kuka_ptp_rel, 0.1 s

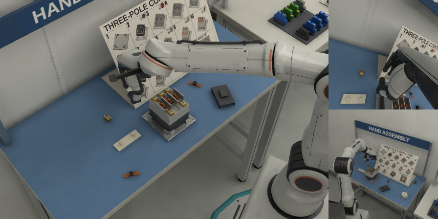R joints -9 -1 107 -47 58 52, 625 17 132, 7 9 -99, 75 -66 0, 9, tips 24 45 155, 25 88 157, 9 61 105, -14 57 94, -30 55 85. Torso joints 337. Base. Camera 148 713 1115, 28 -55 -79, -89 -45 0

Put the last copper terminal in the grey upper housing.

PTP_REL {A1 -1.96, A2 2.41, A3 -2.59, A4 -3.83, A5 5.97, A6 6.28}
